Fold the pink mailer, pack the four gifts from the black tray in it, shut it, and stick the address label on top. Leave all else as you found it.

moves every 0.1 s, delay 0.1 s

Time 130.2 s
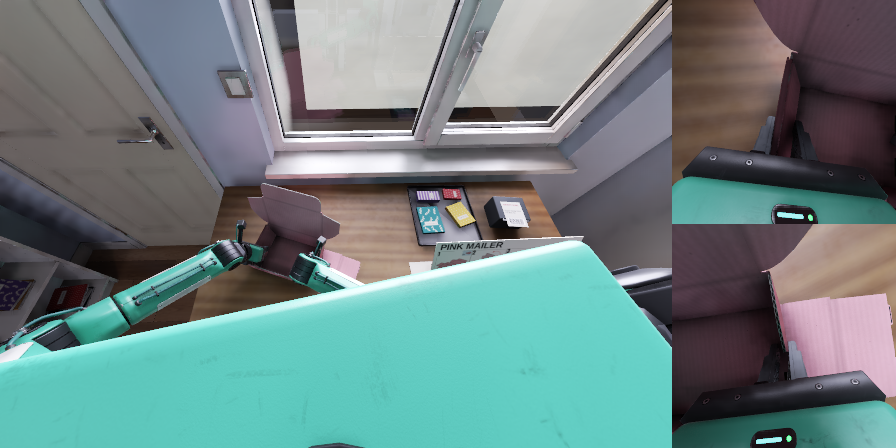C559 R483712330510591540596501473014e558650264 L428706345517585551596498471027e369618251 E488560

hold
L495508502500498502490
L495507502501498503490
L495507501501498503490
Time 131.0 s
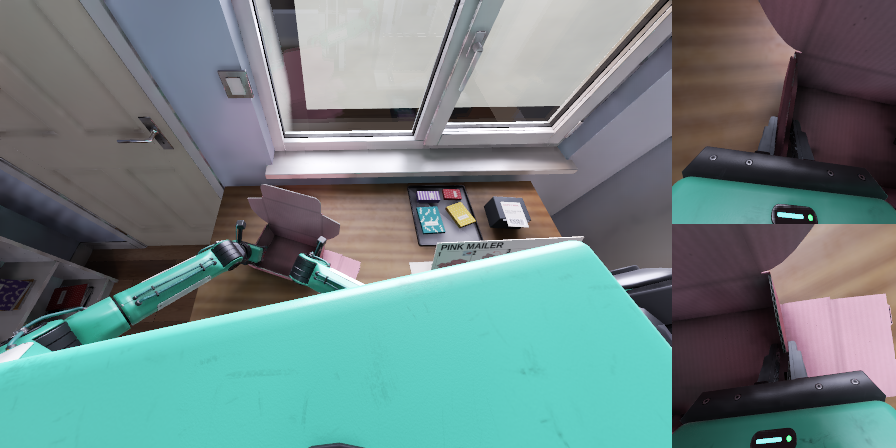C559 R484712330511591540596500473014e559650264 L428706345516585551596498472019e370618251 E488560

L497505501501498502491
hold
hold
hold
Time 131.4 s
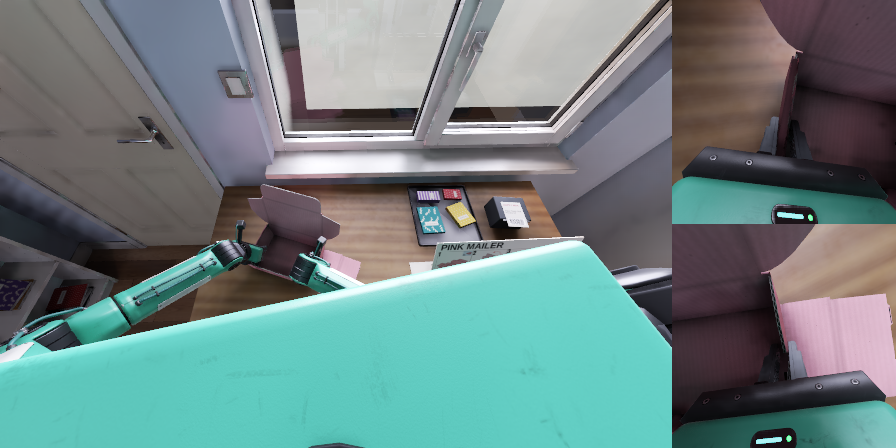C559 R484712330511591540596500473014e559650264 L427707345516585551596499472016e370618251 E488560

hold
L500504500500499501493
L500504500500499501493
L500504500500499501494
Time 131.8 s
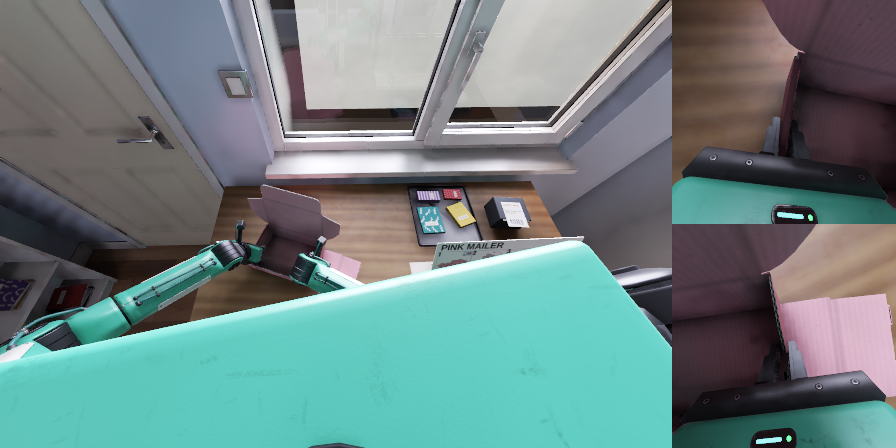C559 R484712330511591540596500473014e559650264 L427707345516585551596499472010e370619251 E488560

L501503499500498501495
hold
R503504499
R503500499
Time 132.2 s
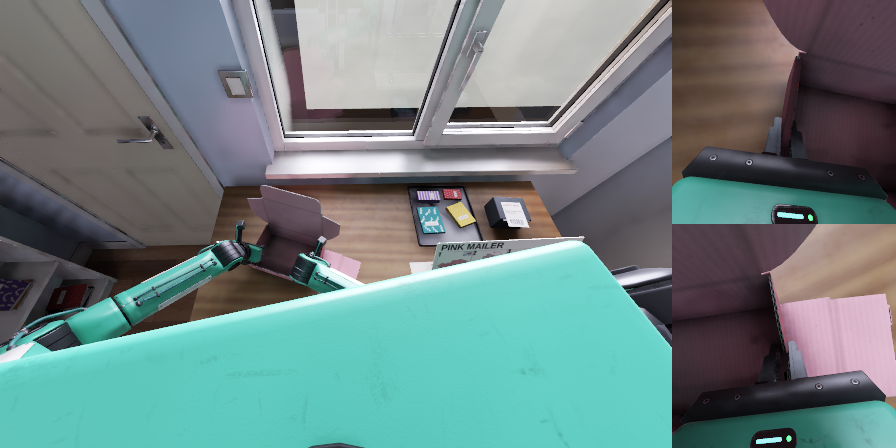C559 R484712329511591540596500473014e559650263 L427707345515585551596500472008e370619250 E488560

R503495499499500500506
R502492499 L501503500
R501487499497500501500
R501474497489501503500
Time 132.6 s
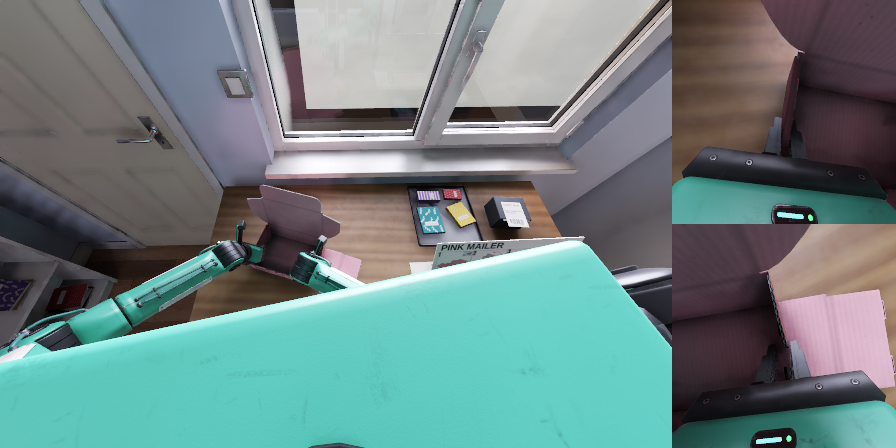C560 R485710329511592539596500474020e559650263 L427707345514585552596500473008e370619250 E488560

R503461494481501505500e498499509
R510454491477501507500e500499509
R522459488478501507500e506500503
R540479484485501504500e525501491
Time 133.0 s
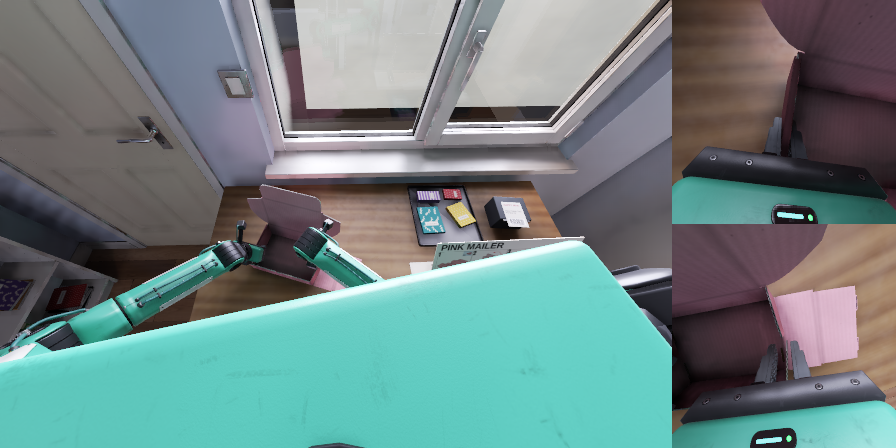C560 R487693326503599513596500472020e560650265 L427707345514585552596500473008e371619250 E488560

R555502481492500502480
R559518480496500501500
R556526482497500500500
R552533484498500500500
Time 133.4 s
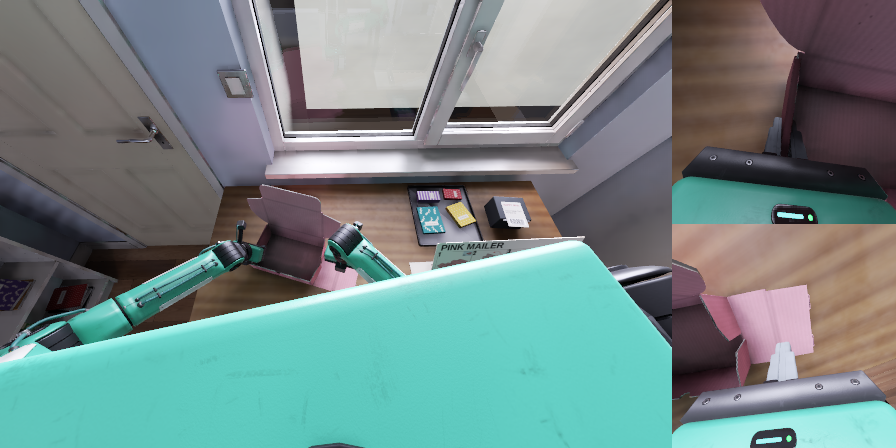C560 R509695319500600501596500472000e575650257 L427707345514585552596500473008e370619250 E488560

R543536487
R527536492
R513531496
R504522498
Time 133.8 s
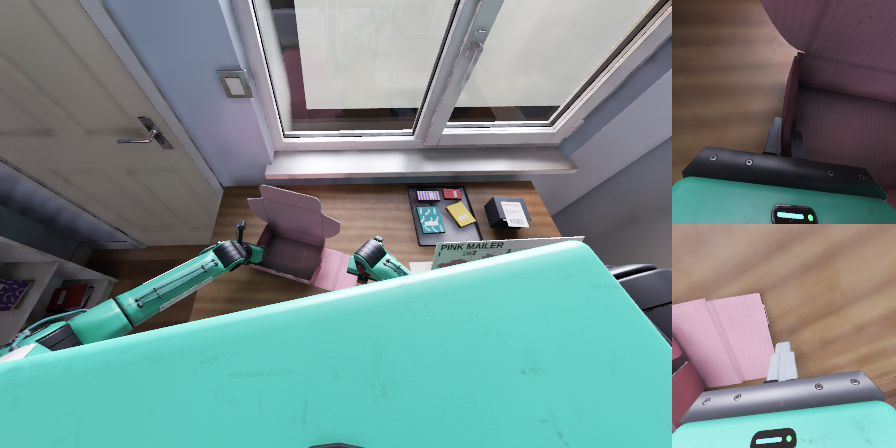C560 R525710315500600500596500472000e589647249 L427707345514584552596500473008e370619250 E488560

R501513499
hold
hold
R495504505500499500500
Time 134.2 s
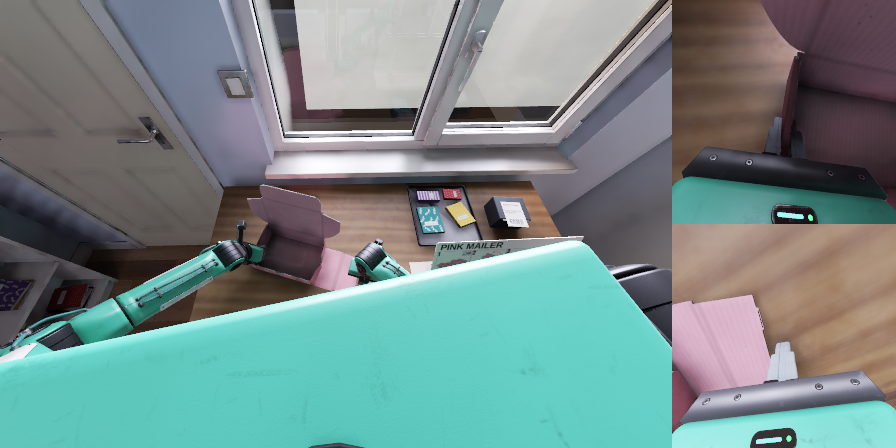C559 R525714315500600500596500472000e589647249 L427707346514584552596500473008e370619251 E488560

R491502511500498500500
R488502512501498501500
R490501508
R495497502
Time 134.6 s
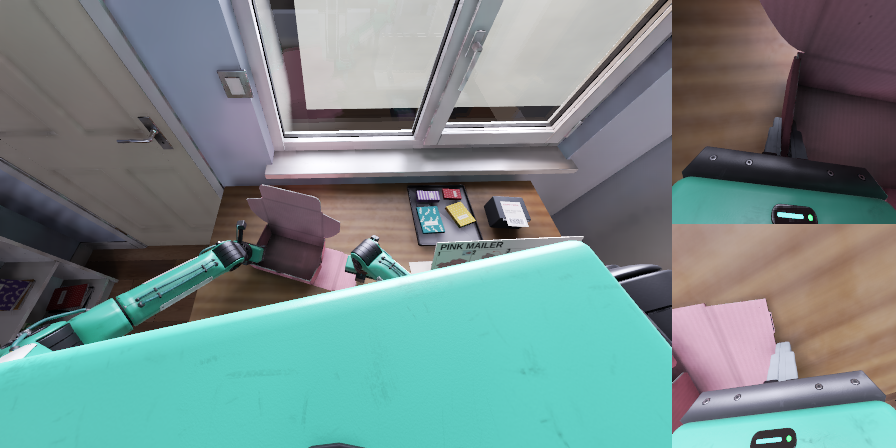C559 R523714318501600499596499474000e586648252 L427707345514584552596500473008e370619250 E488560

R495492502e501499503
R496487501502500502500e504498502
R495484500502500505500
R492481501502500507500
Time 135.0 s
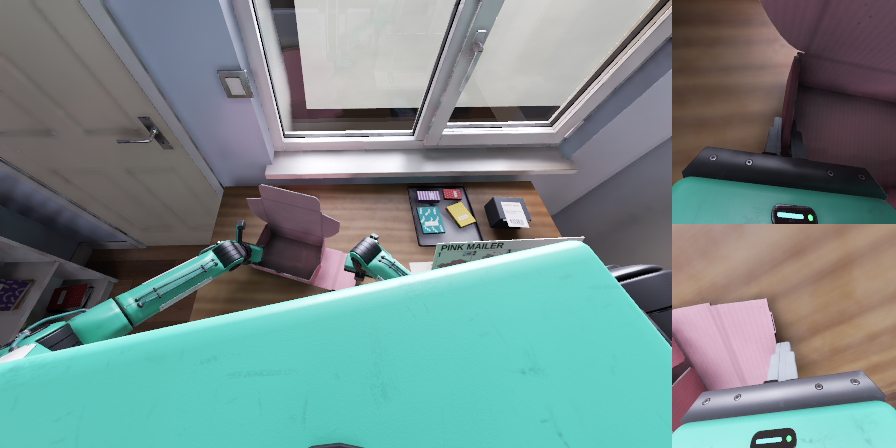C560 R522710318499600501596501474000e587648252 L427707345514584552596501474008e370619250 E488560

R488479502502500507500
R483478503502500507500
R482481503502499508500
R499493499502499507500
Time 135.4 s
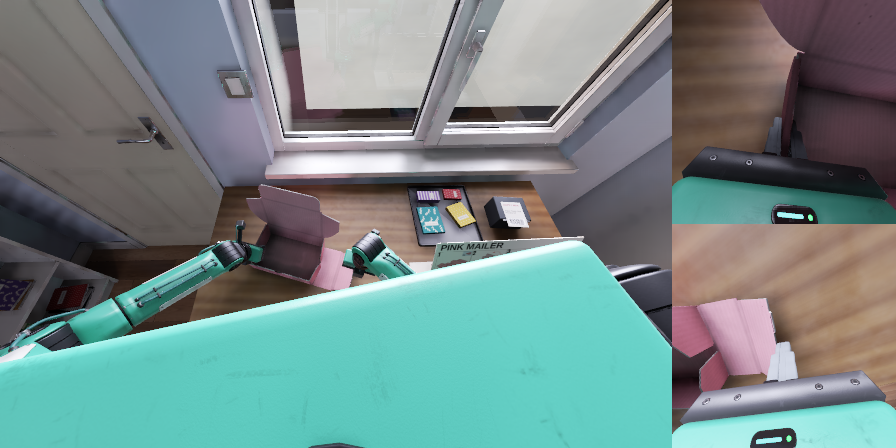C560 R517702319490599503596510473000e587647251 L426707345514584552596501474008e370619250 E488560

R519510493501500506500
R523527490501500506500
R516535491502500505500
R503525496
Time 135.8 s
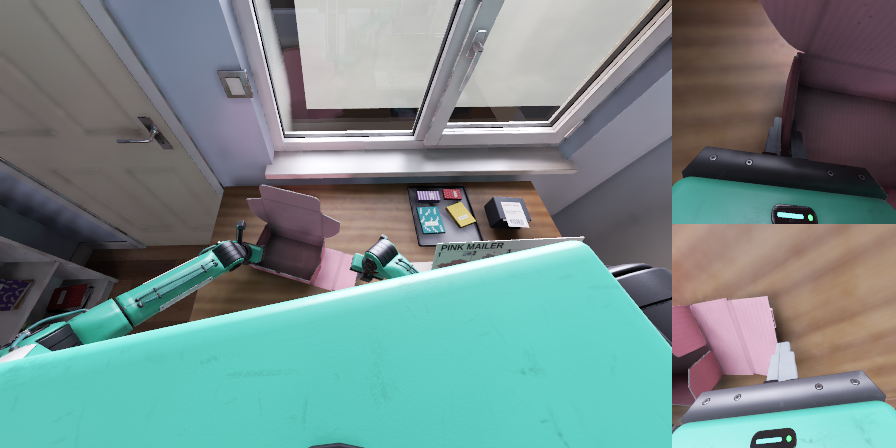C560 R523709317481598505595519474000e593645246 L427707345514584552596500473008e370619250 E488560

R491507502
R486492504501500504500
R487483503502500508520
R483480503504500513500
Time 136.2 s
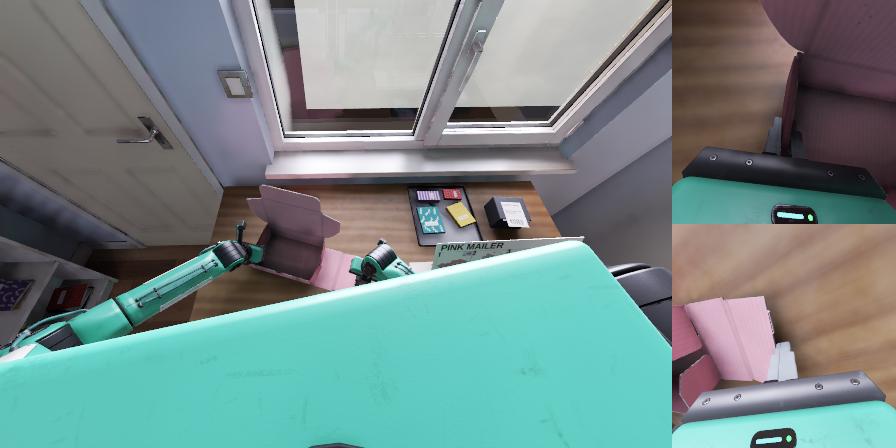C560 R520711317477597506594524474000e593645245 L427707345514584552596500473008e370619250 E488560

R476480505505500517540
R472485506505499519531
R474488507505499519533
R476492506505500519500
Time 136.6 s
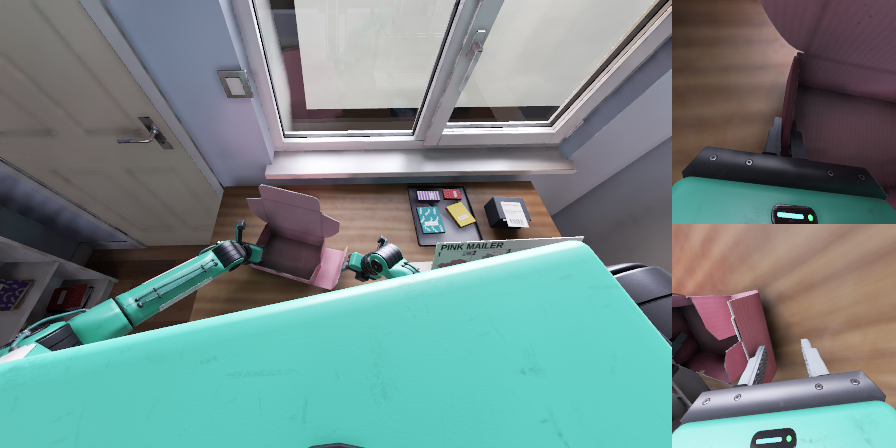C560 R511703320454588513585548477060e594645242 L427707346514584552596501474008e370619250 E488560

R476494506505500518507
R472495507505500518500
R469495508505500517492
R468494509505502512500
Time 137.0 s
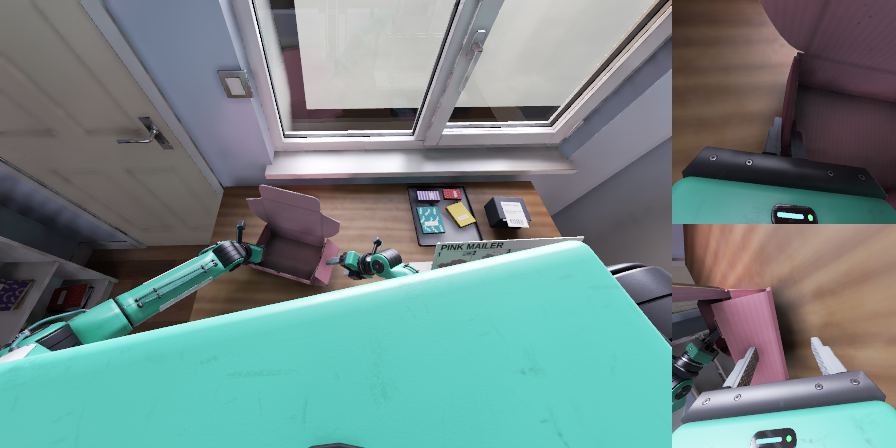C560 R499701323432571518569570481078e594645242 L427707345514584552596501473008e370619250 E488560

R469492509505503504488
R472490508503503494500
R476491507500503486500
R479493506498503482500
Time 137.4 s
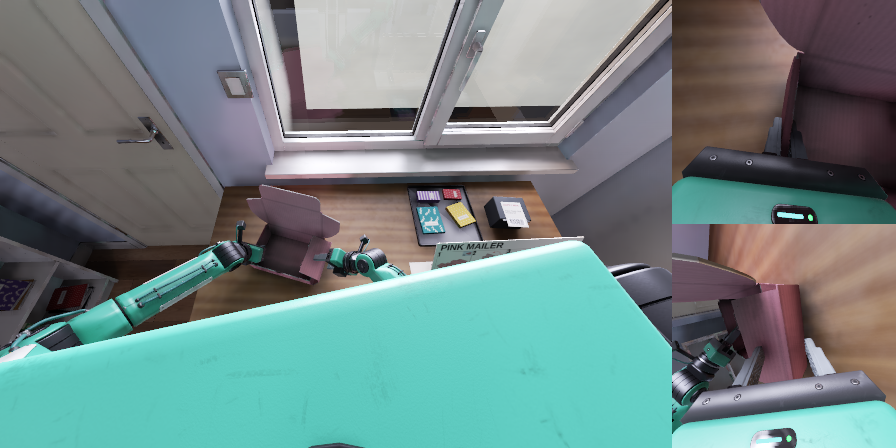C560 R486698327432569525567572483060e584648242 L427707345514584552596501473008e370619250 E488560

R483497506497503480500
R487504505497503480500
R491510504497502480496
R494517502496501480500
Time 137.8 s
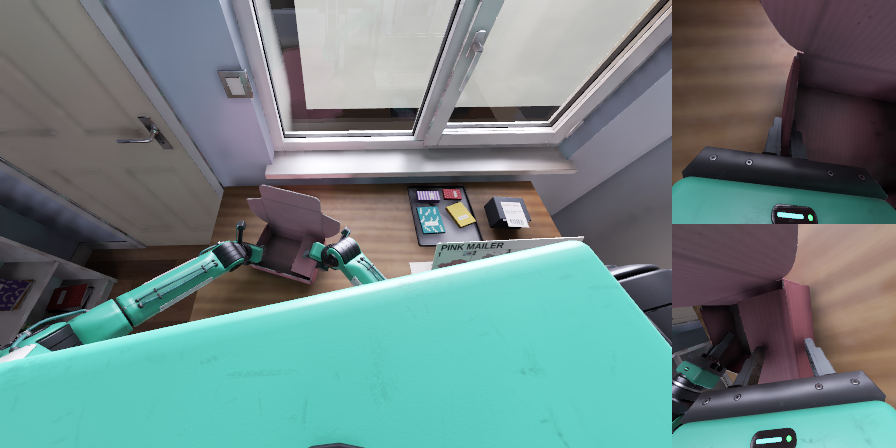C560 R479698329455586524584550477060e566651245 L427707345514584552596501473008e370620250 E488560

R498521501496501480497
R500523501498502480500
R504521501501502481490
R507515500504501481489
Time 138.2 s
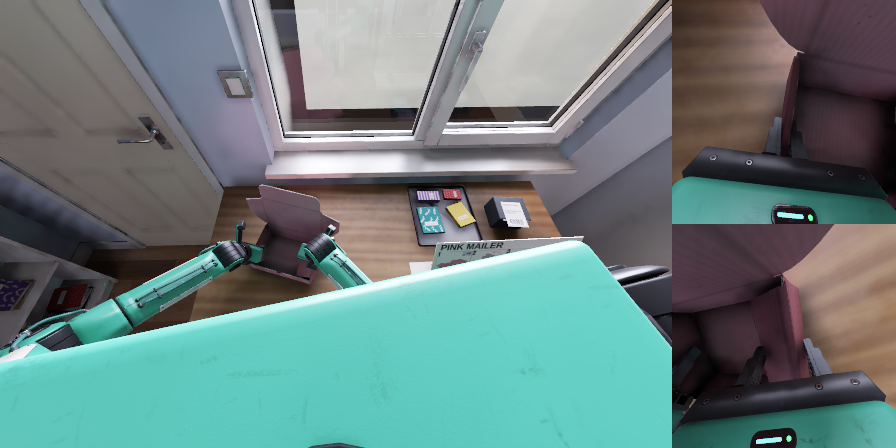C559 R479705330484596521594521474048e553651251 L426707346514584552596501474008e370620250 E488560

R507511501506501482487e489499509
R509506501511502485500e497500504
R509503502516501489490
R511502502518501492490
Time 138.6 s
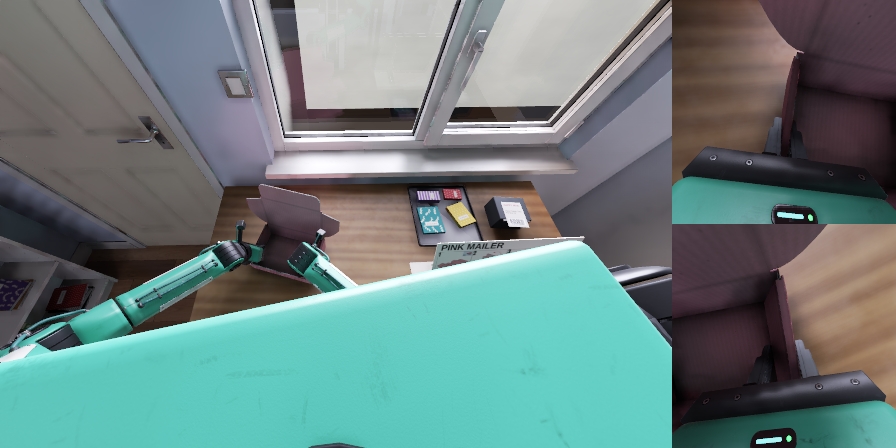C560 R482709330508594533596501474026e549650254 L427707346514584552597501474008e371620250 E488560

R509499503517500495490
R506498501511500497476
R502499500
hold
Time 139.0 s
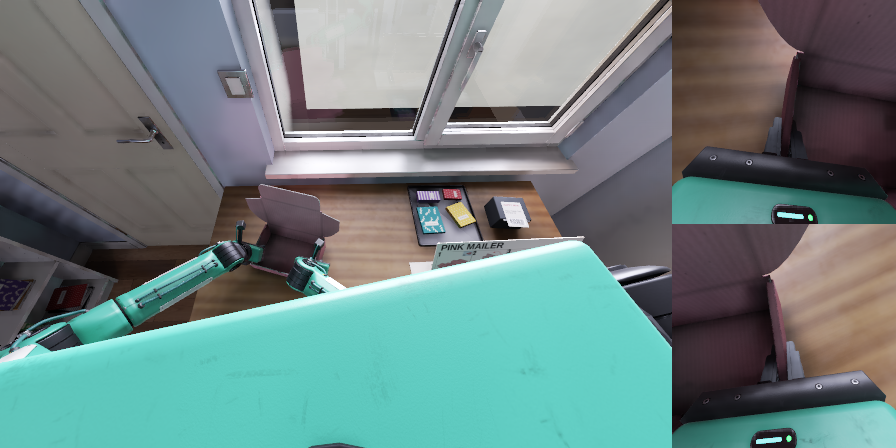C560 R484709330514585550596499474009e552651251 L427707346514584553597501474008e370620250 E488560

hold
hold
R500505501503500500508 L503509503500501499508
R500510501504500500500 L504514507
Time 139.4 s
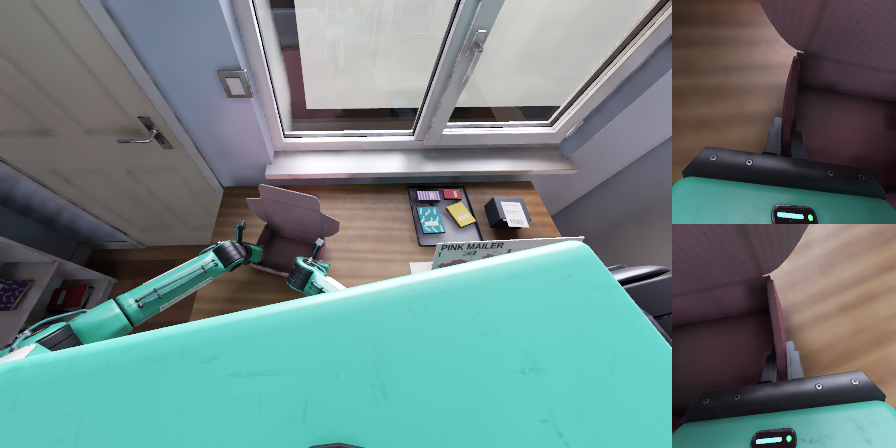C560 R484709331514585550596499474008e552651251 L427707346513584552597501474008e370620250 E488560

R500515500502500500508 L504519507
R500518500500499501500 L503520504500500499508
R500521500 L503520502
R501524500501499500508 L503523502
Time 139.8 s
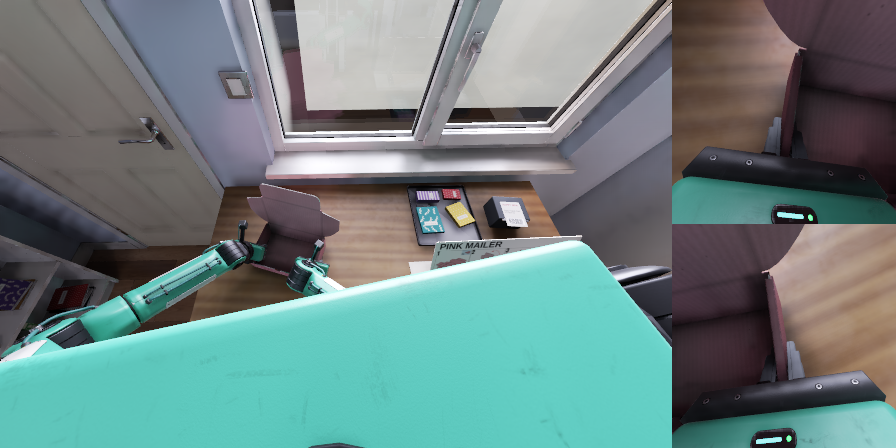C559 R484711332515584551596500473009e551651253 L426710349514584553596501474009e372621254 E488560

R501524501 L503524502
hold
hold
hold
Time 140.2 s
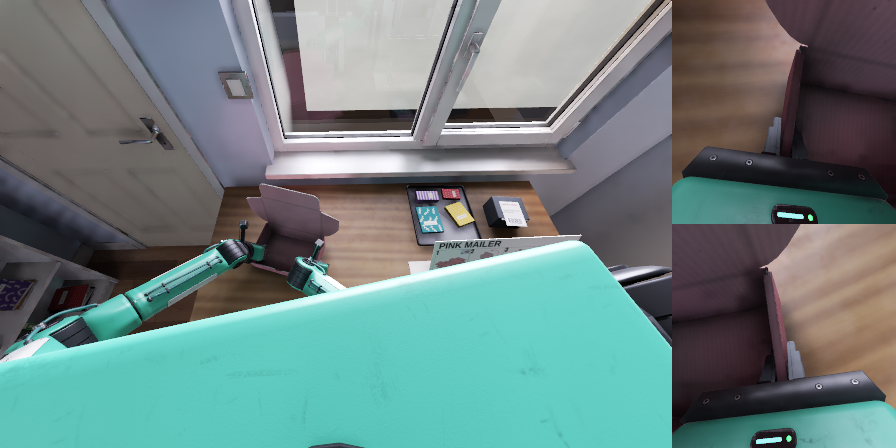C559 R483712333514586549596500473010e549651255 L426711350513585551596501474009e372621256 E488560

hold
hold
hold
hold
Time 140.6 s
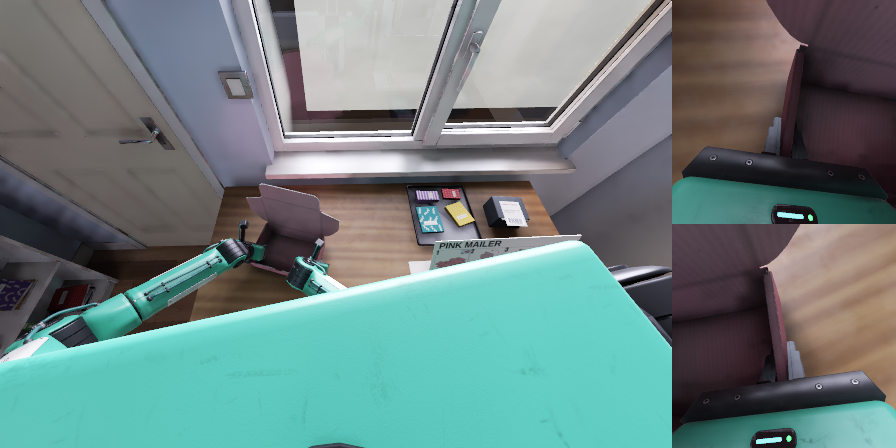C559 R483712333514586549596500473010e550651255 L426711350513585551596501474009e372621256 E488560

hold
hold
hold
hold
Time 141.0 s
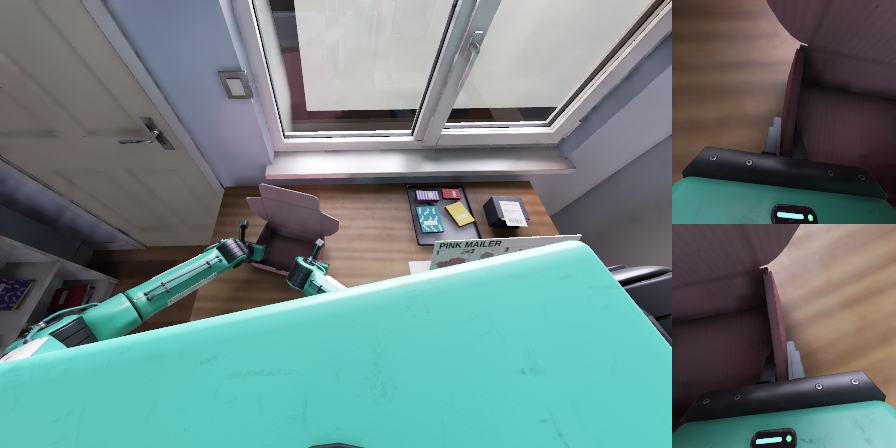C559 R483712333513586549596501473010e550651254 L426711350513585551596501474009e372621256 E488560

hold
hold
hold
hold
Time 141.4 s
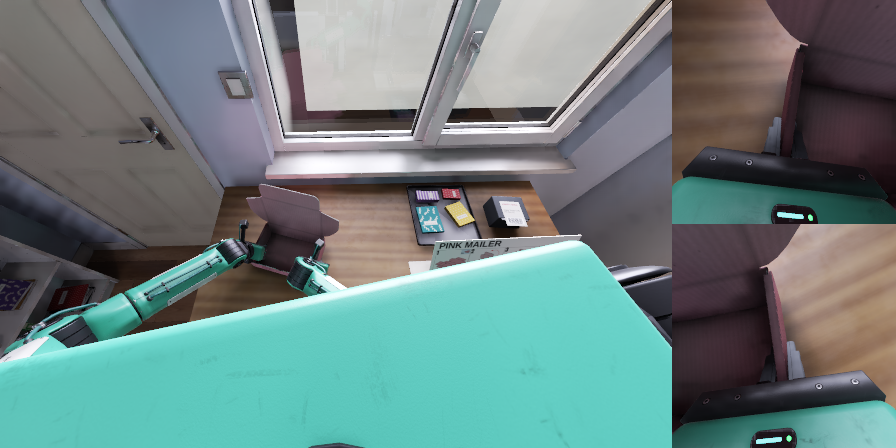C559 R483712333513586549596501473010e550651254 L426711349513585550596501474010e372621256 E488560

hold
R502507503505499498490 L503506504503500498490
R502494502505499498522e507501498 L503493503503500498523e496499495
R501489502 L503488503
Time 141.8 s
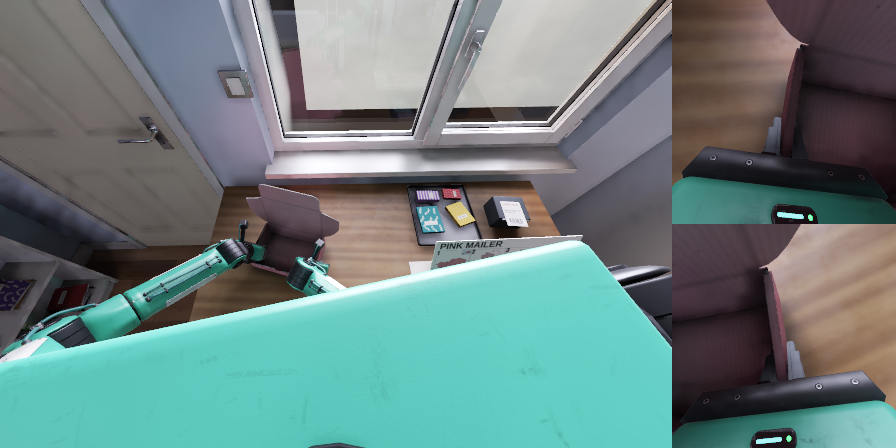C559 R484711331514586549596500473009e551650252 L427710348513585550596501474009e373620253 E488560

R501486500504499499500 L501486500502500499500
R503479494497500501500 L500476494495500502500
R501467491490500503500 L497464492488500504500
R503457491484500505500e495498501 L488457492484500505500
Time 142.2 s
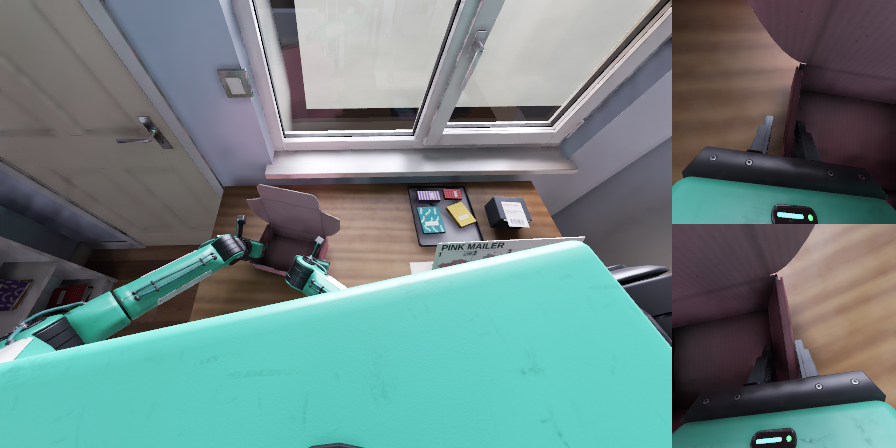C560 R484703329513587547596500473032e553651250 L428701347513587547596500474033e370618253 E488560

R510454490481500505540e496499503 L478458492482501505508
R527463488484500504540 L460471494486501504500
R545475486488500503540 L445487497491500503500
R558481484491500502531 L430496500494499504500
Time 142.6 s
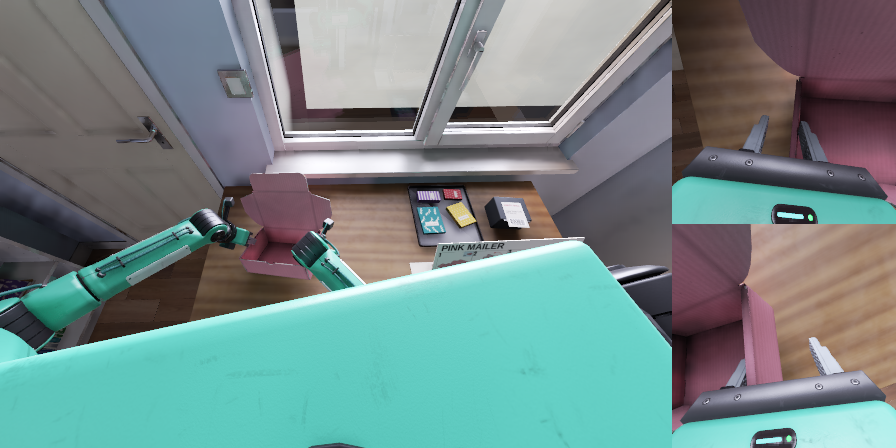C560 R490686324506597525597500474085e552650249 L420686342512596527596496472048e362605257 E488560

R500500499501500500500 L501499499500500501500
R498501501501500500480 L499499500500500501500
hold
hold
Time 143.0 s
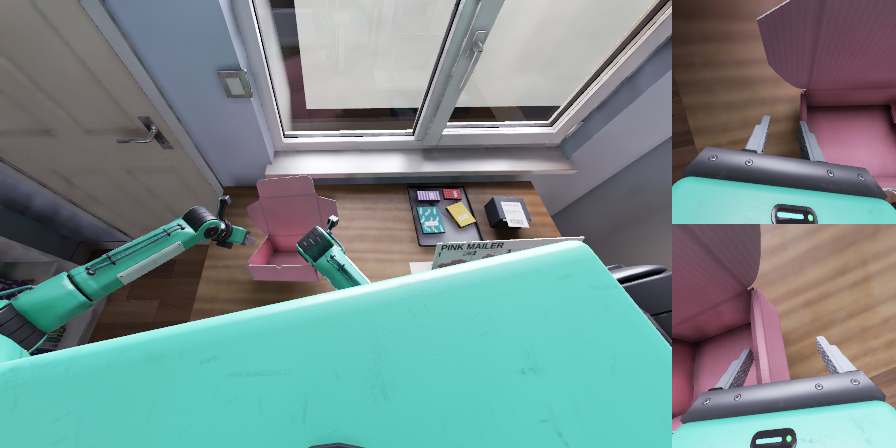C560 R495684323509597520597496475090e553651249 L422685342519595525595489471041e361604256 E488560

R502500499
hold
hold
hold
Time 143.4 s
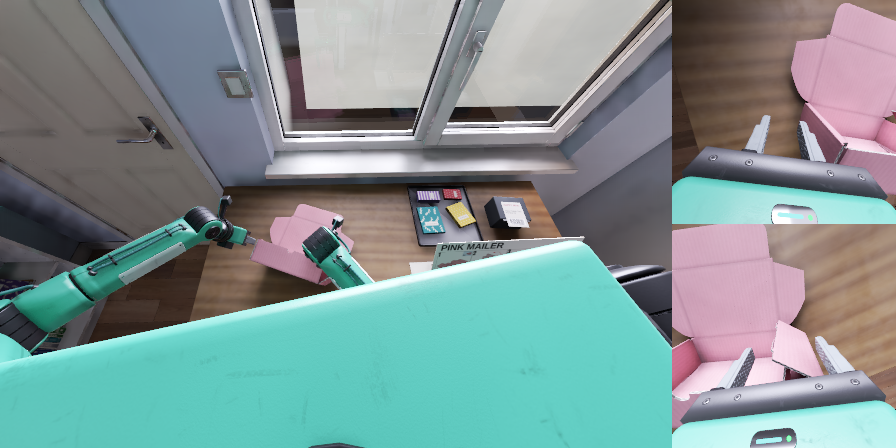C560 R495684323507598521597498475090e555651247 L422685342517595525595491471041e360604256 E488560

hold
R503486502500500501513 L507496510489504507500
R506471505e498500512 L512492521478508514500
R510460502499499503500 L516488527472510517500
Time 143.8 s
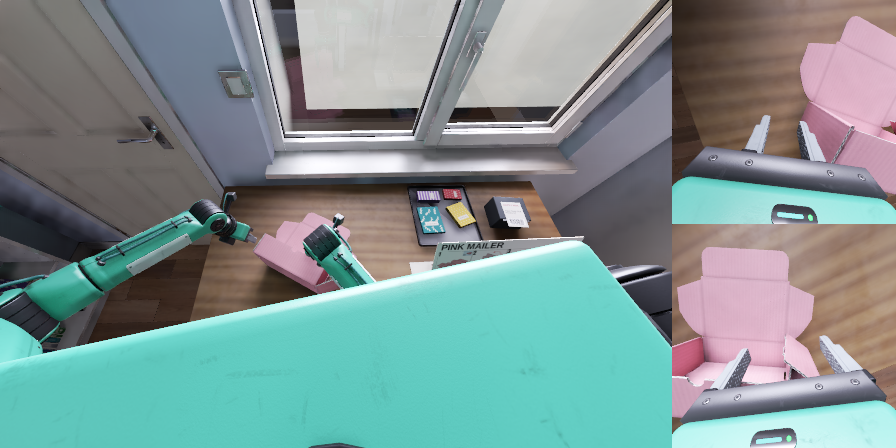C559 R496679324506598521597499475103e555651249 L423684345512598514595494468041e363604262 E488560

R516459495497498507477 L518487523471510518500
R529470484494497516500 L528482511472508517500
R540486477491496523500 L536479498473505515500
R539494478492495522500 L536478485479503512500
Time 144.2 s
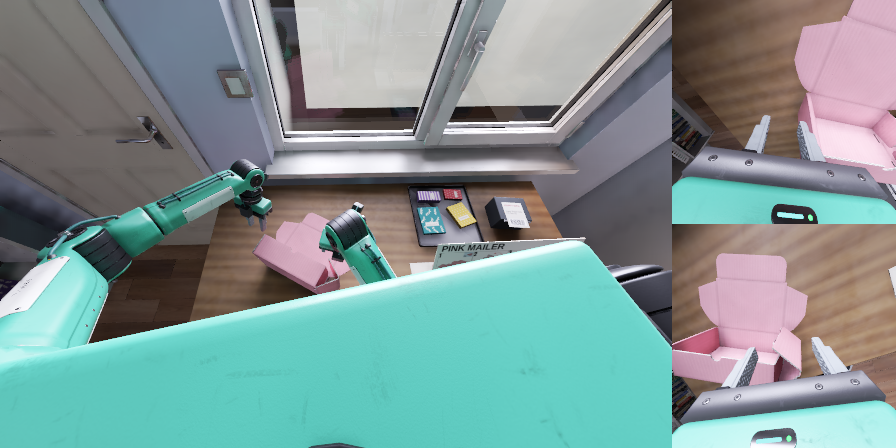C560 R505665320489598514596514478080e558651245 L433678351488595472591499458041e385602290 E488560

R530496485495496516500 L529482479486501508500e528497519
R515498492497498508500 L514491485492500504500
L503497494
L499500499
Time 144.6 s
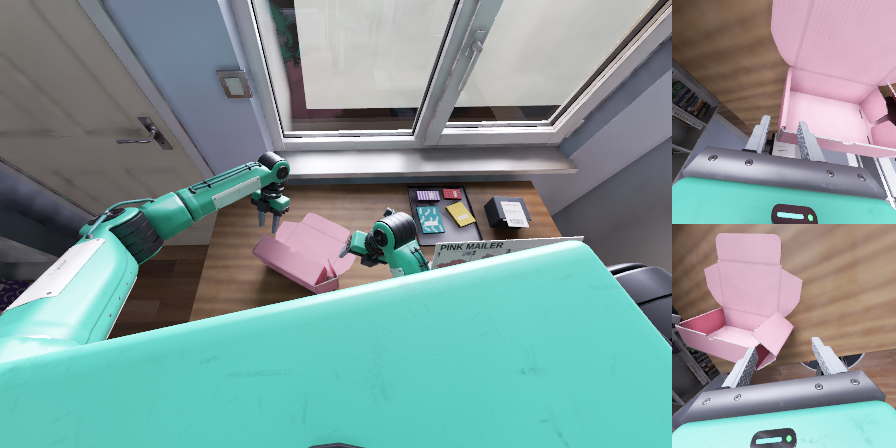C560 R515664315469595506593532481080e567649235 L441672346478587455590500456041e397601301 E488560

hold
hold
hold
R501500498 L501499498
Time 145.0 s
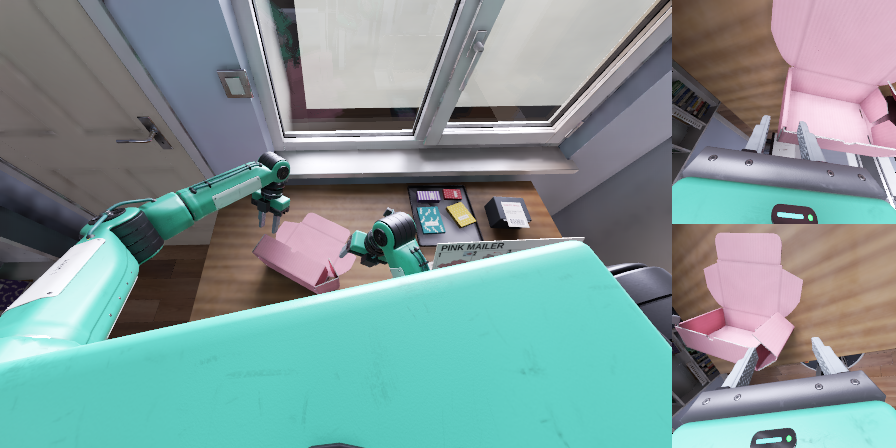C560 R515664315469595506593531481080e567649235 L442672346478587455590500456041e397601301 E488560

R502500497 L502499497
hold
hold
hold
L497510494500501501500
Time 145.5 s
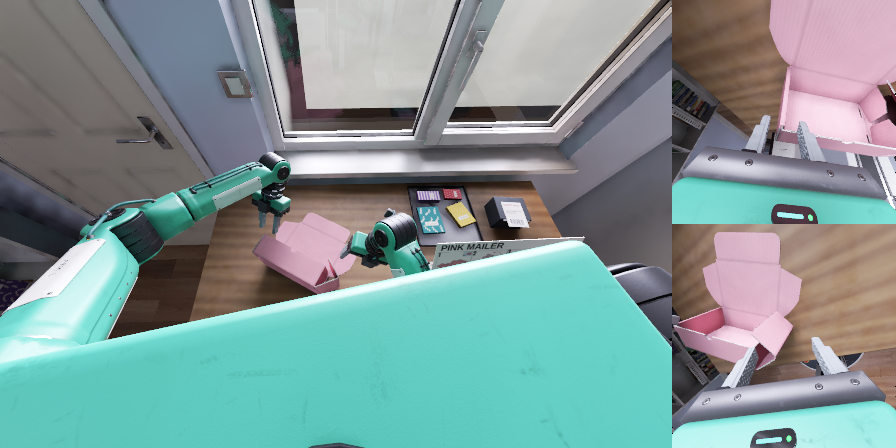C560 R515664315469595506593531481080e568649234 L442672346478587455590500456041e397601301 E488560

L494521488500502501500
L493526485
L493525485
L493523486
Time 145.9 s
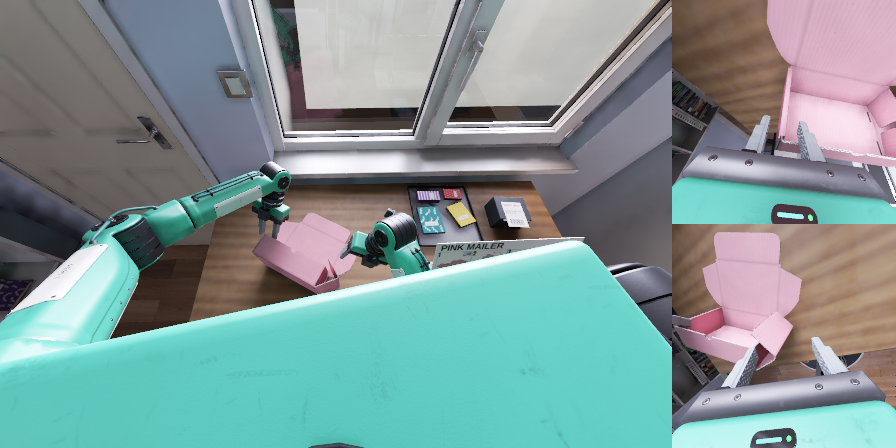C560 R515664315469595506593531481080e568649234 L440680342477586455589501455041e397604298 E488560

L495520489
L497511493
hold
hold
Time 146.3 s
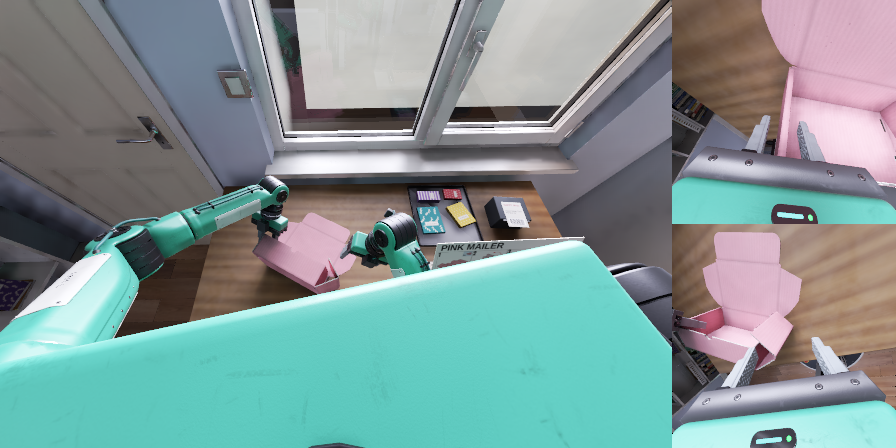C560 R515664315469595506593531481080e568649235 L438688337477586455589501455041e396608295 E488560

L501499499500500500460
hold
hold
hold
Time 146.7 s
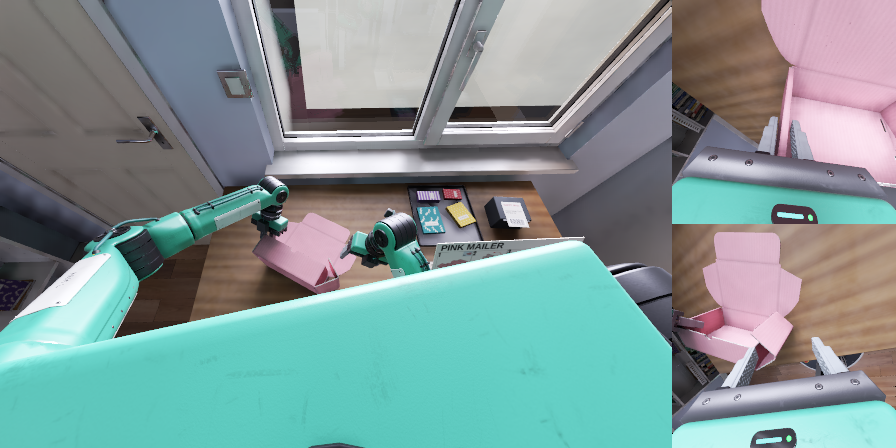C560 R515664315469595506593531481080e568649234 L438688337477586455589501455010e396608294 E488560

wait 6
L499499500
hold
hold
hold
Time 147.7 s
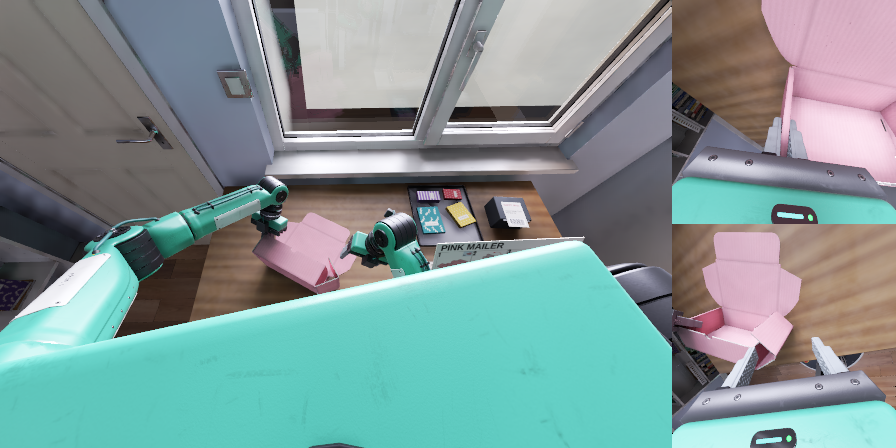C560 R515664315469595506593531481080e568649234 L438688337477586455589500455009e396608295 E488560

L498494500504500498500
L496490500508499496500
L493488499510498495500
L493489499511498494500
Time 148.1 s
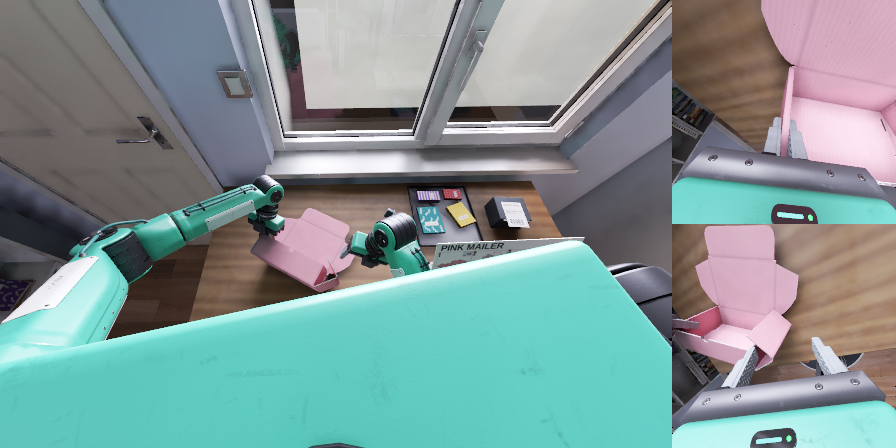C560 R515664315469595506593531481080e568649234 L437685338480590462590501456009e391607292 E488560

L493492500513497493500
L493496499514497492500
L492498499515497492500
L492498499516497492500e473496474
